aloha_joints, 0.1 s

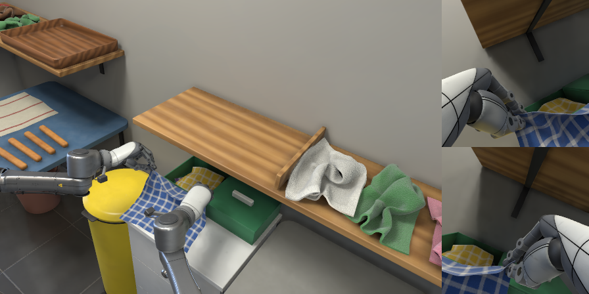R joints 43 37 -73 89 -35 -45 115, 725 -48 854, 58 31 -75, 78 5 62, 0, tips 18 45 133, 27 52 135, 6 47 133, -12 47 60. L joints 20 37 -42 97 -29 -29 86, 706 177 859, 60 -28 -75, -78 3 -63, 0, tips 18 -45 135, 28 -54 136, 8 -51 135, -11 -47 60. Torso joints 724. Base. Camera 162 -572 1637, 62 51 -60, 67 -74 7
[0.350, 0.650, -0.728, 1.685, -0.509, -0.509, 1.502, 0.00, 0.018, -0.045, 0.135, 0.028, -0.054, 0.136, 0.008, -0.051, 0.135, -0.011, -0.047, 0.060, 0.759, 0.642, -1.279, 1.555, -0.612, -0.780, 2.010, 0.00, 0.018, 0.045, 0.133, 0.027, 0.052, 0.135, 0.006, 0.047, 0.133, -0.012, 0.047, 0.060, 0.724, 0.000, 0.000, 0.000]

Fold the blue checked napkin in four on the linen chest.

[0.367, 0.658, -0.736, 1.703, -0.491, -0.551, 1.491, 0.00, 0.021, -0.068, 0.126, 0.022, -0.040, 0.130, 0.005, -0.041, 0.129, -0.011, -0.047, 0.060, 0.765, 0.649, -1.285, 1.577, -0.587, -0.791, 1.988, 0.00, 0.019, 0.063, 0.126, 0.023, 0.042, 0.131, 0.005, 0.041, 0.130, -0.012, 0.047, 0.060, 0.724, 0.000, 0.000, 0.000]
